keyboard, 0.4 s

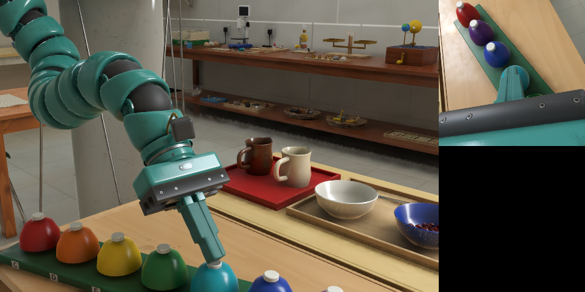R -9 292 521, 42 73 -54, -79 0 -61, 0. Camera 368, 0 29 96, 100 0 0

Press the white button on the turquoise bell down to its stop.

> a3 r49 w6 z40
